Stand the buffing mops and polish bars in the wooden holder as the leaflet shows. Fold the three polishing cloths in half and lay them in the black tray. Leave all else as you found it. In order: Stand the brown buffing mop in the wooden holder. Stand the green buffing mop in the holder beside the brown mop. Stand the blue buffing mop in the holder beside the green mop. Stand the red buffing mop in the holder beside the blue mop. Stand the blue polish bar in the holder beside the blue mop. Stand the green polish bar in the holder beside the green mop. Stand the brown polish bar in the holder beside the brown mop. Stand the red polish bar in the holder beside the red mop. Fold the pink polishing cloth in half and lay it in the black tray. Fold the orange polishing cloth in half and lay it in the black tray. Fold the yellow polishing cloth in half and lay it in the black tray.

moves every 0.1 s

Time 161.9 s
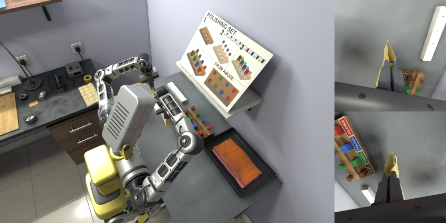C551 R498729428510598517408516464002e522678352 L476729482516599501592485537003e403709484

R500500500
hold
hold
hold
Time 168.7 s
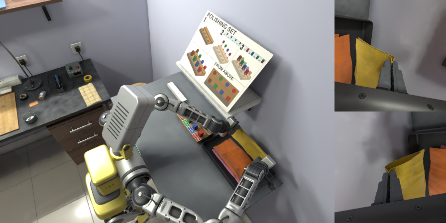C551 R626737361567555549451583474002e540713280 L598738412575556535550417527003e492698424

hold
hold
hold
hold
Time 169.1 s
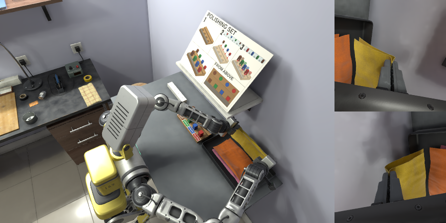C551 R626737361567555549451583474002e540713280 L598738412575556535550417527003e492698424

hold
hold
hold
hold
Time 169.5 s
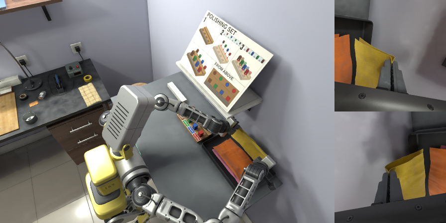C551 R626737361567555549451583474002e540713280 L598738412575556535550418527003e492698424

hold
hold
R502505501e500498501 L502504500
R503510501500499501500 L503509501
R502512501 L502513501
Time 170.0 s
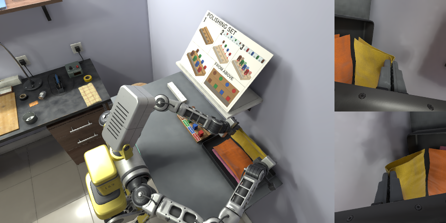C551 R627740361566556550450583474002e541712281 L598740413575557535550418527003e492699424

R500512500499500501500 L501513501500500501500
R498513499498500502500 L498514499499500503500
R496514498498500504500 L496514498497500504500
R494513496498500505500 L493513496497500504500
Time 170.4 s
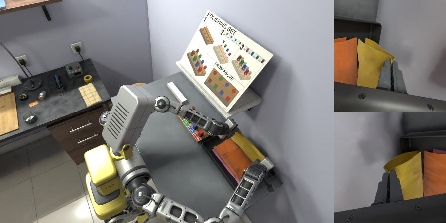C551 R626745361564559549447580472002e541714281 L598745412573560534553420528003e493702424

R492512495497500505500 L492512496498500504500
R490512494497500505500 L490511495498500505500
R489512494497500505500 L489511494497500506500
R488512494497500505500 L488511493497500506500
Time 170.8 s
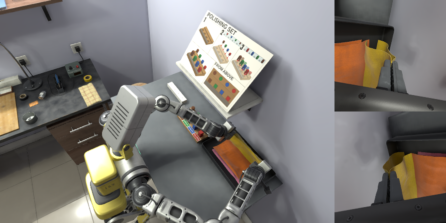C551 R622751358560566546442575469002e540714280 L594750410568566532558425531003e493702425

R489511493497500506500 L488512493496500506500
R489512493496500507500 L489512494496500506500
R488512494496500507500 L489512494496500507500
R488512494496500507500 L488512494496500508500
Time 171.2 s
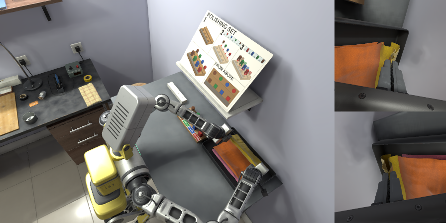C551 R617756355553573542435567465002e540715278 L589756407561574527565433535003e493703427

R489511494496500507500 L488511494496500508500
R489511494496500508500 L489511494496500507500
R489511493496500507500 L489511493496500507500
R488510493496500507500 L488510493496500507500
